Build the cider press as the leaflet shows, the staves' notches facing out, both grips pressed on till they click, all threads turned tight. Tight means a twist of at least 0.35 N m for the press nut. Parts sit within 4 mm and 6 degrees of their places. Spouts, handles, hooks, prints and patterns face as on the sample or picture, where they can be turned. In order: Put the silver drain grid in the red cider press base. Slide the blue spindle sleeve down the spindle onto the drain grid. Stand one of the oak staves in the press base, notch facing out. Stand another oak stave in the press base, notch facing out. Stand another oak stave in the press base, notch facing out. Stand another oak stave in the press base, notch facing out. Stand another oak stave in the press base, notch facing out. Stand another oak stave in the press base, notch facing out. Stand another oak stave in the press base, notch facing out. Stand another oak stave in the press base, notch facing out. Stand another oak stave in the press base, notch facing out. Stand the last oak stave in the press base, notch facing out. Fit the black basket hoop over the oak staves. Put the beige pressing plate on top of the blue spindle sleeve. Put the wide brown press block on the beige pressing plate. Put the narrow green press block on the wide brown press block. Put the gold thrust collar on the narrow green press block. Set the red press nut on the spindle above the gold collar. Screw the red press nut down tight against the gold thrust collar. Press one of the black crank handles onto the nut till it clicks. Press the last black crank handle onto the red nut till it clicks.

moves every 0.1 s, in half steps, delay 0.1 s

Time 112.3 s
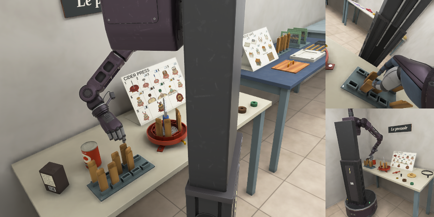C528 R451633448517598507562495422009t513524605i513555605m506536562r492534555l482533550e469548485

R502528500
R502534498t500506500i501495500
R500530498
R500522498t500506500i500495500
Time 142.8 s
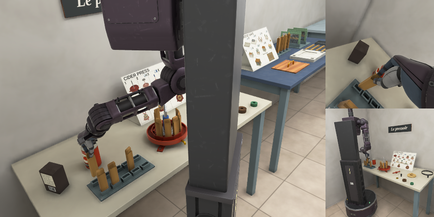C528 R426631427497600503422496563000t513532605i514546606m505537558r491535551l482533547e505574439

R503466506500460500500
R502466504500458500500
R503466506500458500500
R503466506498458500500
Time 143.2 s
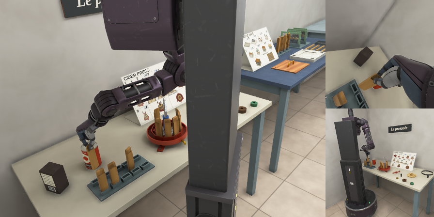C528 R427624428496600502407496538000t513532605i514546606m505537558r491535551l482533547e508572452

R502466504498460500500
R502464504500460500500
R502466504500460500500
R503466506500458500500e483468571
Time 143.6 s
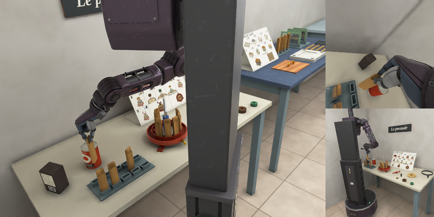C528 R428617429496600501401496510000t513532605i514546606m505537558r491535551l482533547e508568464

R505466505500458500500e481464571
R505468507500460500500
R507474511500460500500
R512482517500458498500
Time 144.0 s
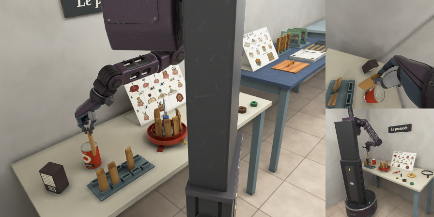C528 R429610431496600500402496482000t513532605i514546606m505537558r491535551l482533547e504561478

R517490524500458498500
R518494528500460500500
R520498530498460500500
R520498530500458500500
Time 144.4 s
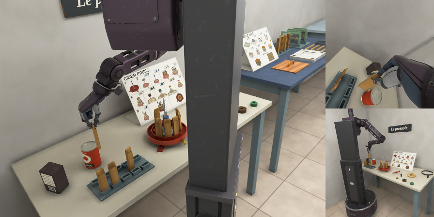C528 R432608436496600499411496454000t513532605i514546606m505537558r491535551l482533547e502551490

R520498530500458500500
R520498530500460500500
R520498530500460498500
R520498530500460498500
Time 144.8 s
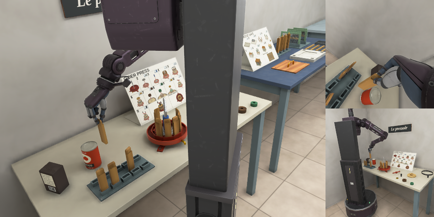C528 R436608442497600497428496431000t513532605i514546606m505537558r491535551l482533547e499540500

R520498530500458500500
R520500530500460500500
R520498530500460500500
R522498529500458498500
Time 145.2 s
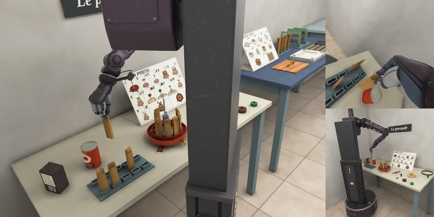C528 R440608449498600497450496414000t513532605i514546606m505537558r491535551l482533547e494529505

R522498529500458500500
R521498526500458500500
R519496526500458500500
R520496528500458500500
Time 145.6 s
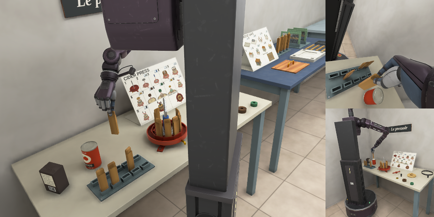C528 R445608455499600496476496403000t513532605i514546606m505537558r491535551l482533547e493526507

R520498528500458500500
R522498529500458500500
R520498528500458500500
R522498529502460500500
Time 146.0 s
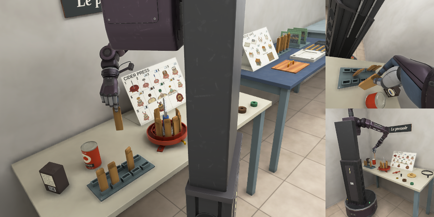C528 R449607461500600496505496400000t513532605i514546606m505537558r491535551l482533547e493525507

R520498528502460500500
R520498530502460500500
R520498530500458498500e484496500
R522500529500458498500e486492502
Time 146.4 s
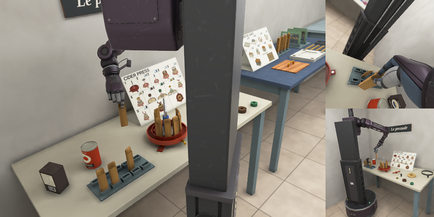C528 R453607468501600496533496406000t513532605i514546606m505537558r491535551l482533547e492525507

R522500529500458500500
R526506531502460500500
R529512537502460500500
R535522540502460500500
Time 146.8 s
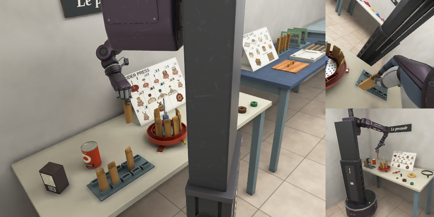C528 R458608474502600496559496419000t513532605i514546606m505537558r491535551l482533547e489524507

R540532543500458500500e494500499
R544538547500458500500e486502498
R545540551502458500500
R545542549502460500500
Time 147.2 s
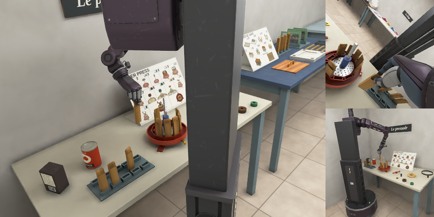C528 R466614484503600497579496439000t513532605i514546606m505537558r491535551l482533547e488524507

R546542549502460500500
R544540547502462500500
R538536542502466500500
R530532532500472500500
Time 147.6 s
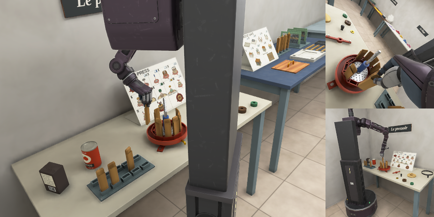C528 R475623494504600498593496463000t513532605i514546606m505537558r491535551l482533547e488527506

R521526522500480500500
R511520511
R502514502502496500500
R500508498
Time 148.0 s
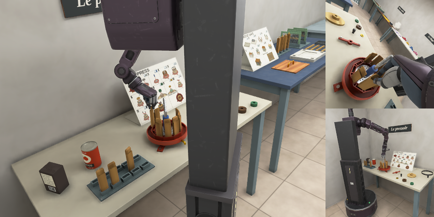C528 R478628499504600498596496474000t513532605i514546606m505537558r491535551l482533547e488530504

R499504496
R500502498
hold
R500500498
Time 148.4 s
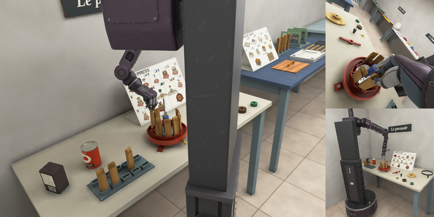C528 R478629498504600499597496474000t513532605i514546606m505537558r491535551l482533547e487531504

R500500498
hold
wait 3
R502502500
R504506499
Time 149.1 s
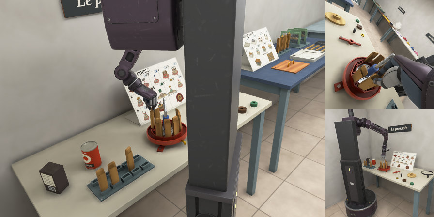C528 R478629498504600499597496474000t513532605i514546606m505537558r491535551l482533547e487531504

R504508499
R502508498
R500508498
R500510498
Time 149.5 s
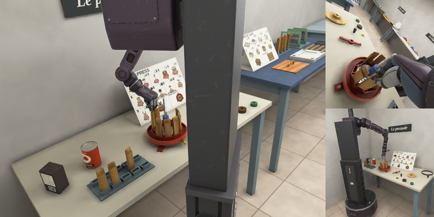C528 R479631499504600499597496474000t513532605i514546606m505537558r491535551l482533547e487532503

hold
hold
hold
hold
hold
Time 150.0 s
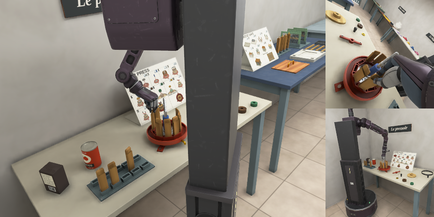C528 R479632499504600499597496474000t513532605i514546606m505537558r491535551l482533547e487533502

R499508496
R498514496
R496516497
R496514499t500504499i501495499m500500499
R498508498t500501500i500498500m500500499
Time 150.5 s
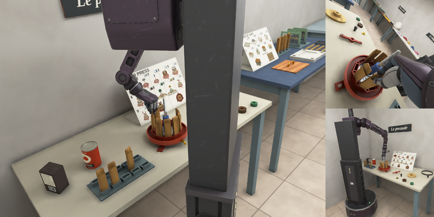C528 R479634498504600499597496474000t513532605i514546606m505537558r491535551l482533547e486535501

Rt500499500i500501500m500500501
Rt500497500i499503500m500500501
Rt500495499i499505499
Rt500493500i499508499m500500502r500500502l500500501
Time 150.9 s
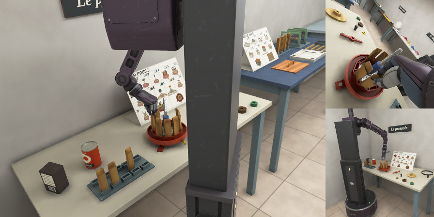C528 R478636498504600499597496474000t513530605i513548606m505537558r491535551l482533547e485536501

Rt500495499i499506499r500499502
Rt500497500m500500502r500499503
Ri500501500m500500502l500500501
Rr500500502l500500501
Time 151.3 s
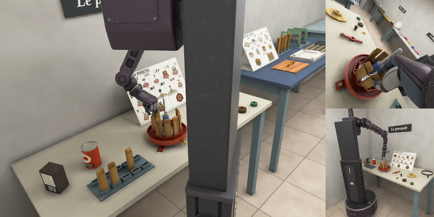C528 R478636498504600499597496474009t512524604i513554605m505537560r492534553l482533547e485536501

Rt500501500l500500501
Rt500501500m500500501l501500501
Rr500500501l501500501
hold
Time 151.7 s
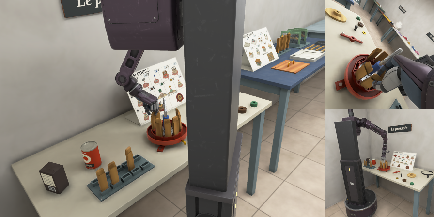C528 R478636498504600499597496474009t513524604i513554605m505537562r492534555l482533549e485536501

R500496498l500500501
R500488498
R499474496500502500500
R497456492500504498500
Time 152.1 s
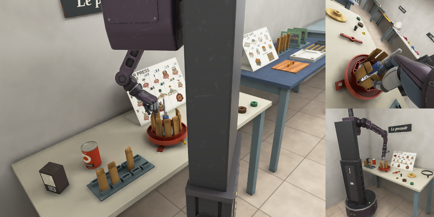C528 R478635498504600499597496474009t513525604i513554605m505537562r492534556l482533550e485535501

R489450477501508496500e502466518
R476452457501512496500e488468514
R463468432503516496500e470484502
R452488411503516496500e458506487
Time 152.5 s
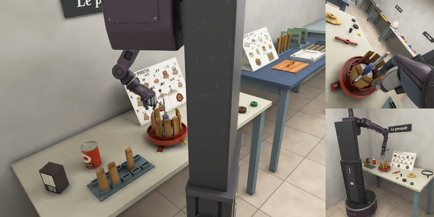C528 R476626494506600499595494470009t513525604i513554605m505537562r492534556l482533550e486529504

R447504398504516498500e451524476
R444510392504518498500e448532468
R444512392504518498500e445536463
R442512392504516498500e444536457
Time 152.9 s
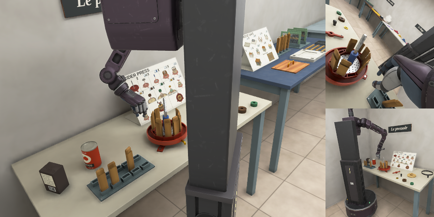C528 R466625475508600502591494458009t513525604i513554605m505537562r492534556l482533550e476532500

R442512392504516498500e445536450
R444512392504518498500e447534446
R444512394504518498500e448532442
R444510392504518499500e450532436
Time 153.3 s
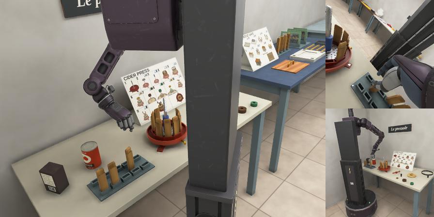C528 R455628454510599504585493448009t513525604i513554605m505537562r492534556l482533550e465540490

R446508390504520499500e451530434
R447508388506524497500e455528429
R450506391508528497500e459524429
R453506399508528497500e467522430
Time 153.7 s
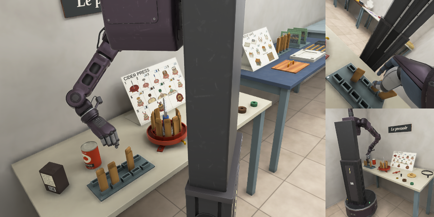C528 R444630432513599506577494436009t513525604i513554605m505537562r492534556l482533550e455546476

R463508416506524497500e474518439
R474510437504518498500e484514450
R483510462502512500500
R492508483
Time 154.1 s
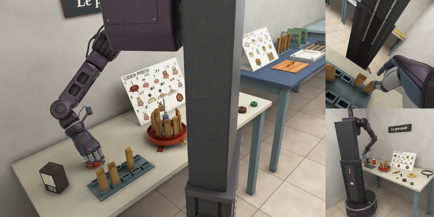C528 R437632415516598508565495424009t513525604i513554605m505537562r492534556l482533550e449550463

R499506494
hold
hold
hold
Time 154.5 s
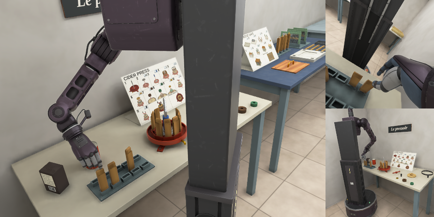C528 R436633413516598508563496422009t513525604i513554605m505537562r492534556l482533550e449551461

hold
R500508502
R501518504
R500528502
R498532500t500505500i500496500
R500530500
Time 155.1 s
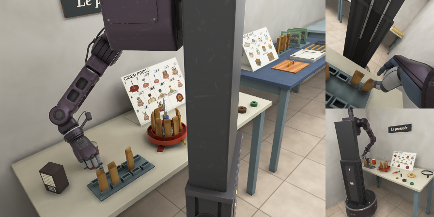C528 R436636414516598507563495423009t513525604i513554605m505537562r492534556l482533550e450552459

R500524500t500505500i500495500
Rt500505500i501495500
R500504498t500504500i501495500
Rt500504500i501495500
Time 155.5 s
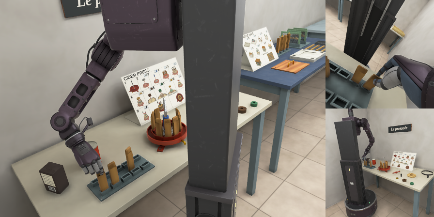C528 R436641414516598507563495423000t513530605i513549605m505537562r492534556l482533550e450555454

Rt500501500i500497500
Rt500505498i500496498m500500499r500500499l500500499
Rm500500497r500500498l500500498
Rt501507498i501494498r500500497
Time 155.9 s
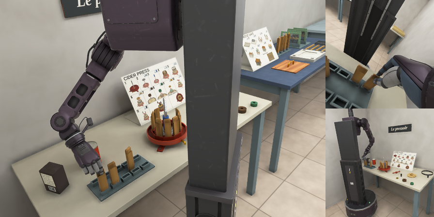C528 R435641414516598507563496423000t513531605i513547606m505537562r492534556l482533550e450555454

R502496498m500500497l501500498
R502490498500502500500m500500498r500500498
R500478500500506500500m500500498r500501498
R496462501500510500500
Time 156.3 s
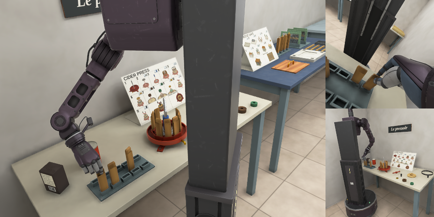C528 R436640414516598507563496422000t513533605i513547606m505537559r492534553l482533547e450554455

R494446501500518500500
R492436499500528500500e502466564
R492432501500534500500
R492432501500538498500
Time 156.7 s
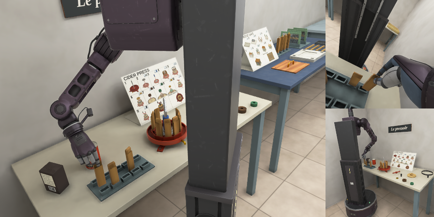C528 R434631414516598506553496415000t513532605i513547606m505537558r492534551l482533547e451550466

R492432503500540498500
R493434505500540498500
R500442514500540500500
R508454531500540500500
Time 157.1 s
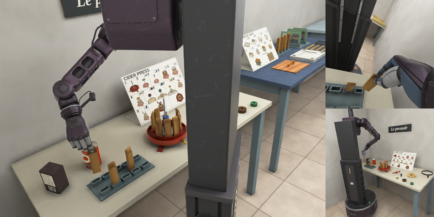C528 R433617415518598501528496404000t513532605i513547606m505537558r492534551l482533547e454543479

R523470556500540500500e560468573
R536486578500542498500e580468575
R546496593498542500500e596470571
R549502599500540500500
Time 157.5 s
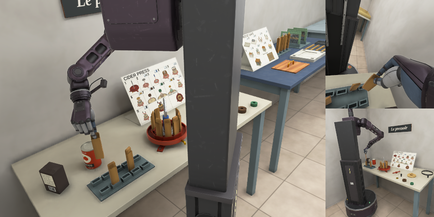C528 R436610425517598496500496400000t513532605i513547606m505537558r492534551l482533547e465537493

R551504600500540500500
R551504600500540500500
R551504600500540500500
R551504600500540498500
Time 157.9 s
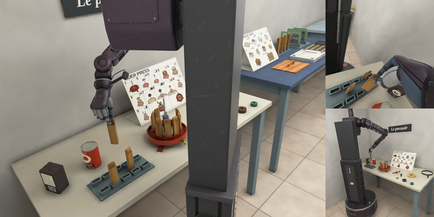C528 R446611446515598491472495404000t513532605i513547606m505537558r492534551l482533547e486530504

R550508594500540498500
R549512586502540500500
R550520572502540500500
R550526560500540500500
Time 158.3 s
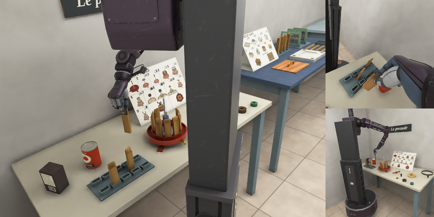C528 R456612465512598487446496416000t513532605i513547606m505537558r492534551l482533547e504523508

R551530554500540500500
R553530550502540500500
R552532548502542500500
R552532548500542500500
